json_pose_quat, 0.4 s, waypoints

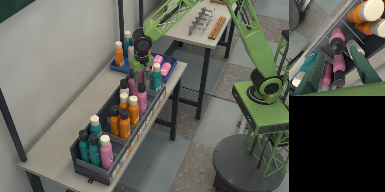R 746 -31 278, 0 0 -100, 91 41 0, 58. Base. Camera 960 1293 1374, -13 -73 -67, -99 17 0
{"arm": {"position": [0.746, -0.031, 0.278], "rotation": [0.001, 0.543, 0.839, 0.002], "gripper": 0.058}, "base": [0.000, 0.000, 0.000]}

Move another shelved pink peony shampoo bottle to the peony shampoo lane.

{"arm": {"position": [0.747, -0.031, 0.228]}}
